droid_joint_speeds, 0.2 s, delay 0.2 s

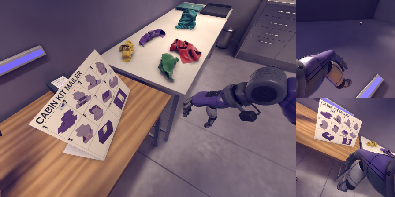R joints 76 71 -68 126 78 -54 5, 389 -174 182, -11 1 -99, 65 76 -6, 63, tips 15 8 124, 21 86 125, 4 86 126, -12 86 122. L joints -36 62 35 115 -74 -43 127, 438 534 320, 84 44 -31, -36 3 -93, 31, tips 15 -23 124, 21 -70 125, 4 -70 125, -13 -70 121. Torso joints 475. Base. Head 0 49. Camera 142 0 582, 65 0 -76, 0 -100 0

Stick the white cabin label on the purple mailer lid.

[-0.22, 0.00, 0.34, 0.08, -0.12, -0.04, 0.01, 0.34, 0.000, 0.000, 0.000, 0.000, 0.000, 0.000, 0.000, 0.000, 0.000, 0.000, 0.000, 0.000, 0.60, -0.51, 0.01, 0.03, -0.20, 0.56, -0.18, 0.67, 0.000, 0.000, 0.000, 0.000, 0.000, 0.000, 0.000, 0.000, 0.000, 0.000, 0.000, 0.000, -0.089, 0.000, 0.000, 0.00, 0.00, 0.00]
